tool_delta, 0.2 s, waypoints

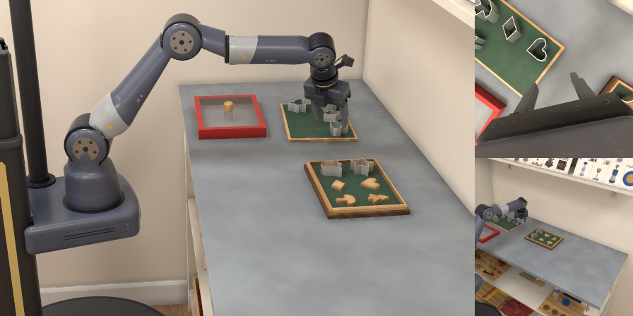R 254 770 1907, 21 93 31, 83 0 -56, 67. Base. Camera 856, 0 42 91, 100 -1 0

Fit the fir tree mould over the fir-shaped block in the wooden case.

R538451515503501491500 B500500500
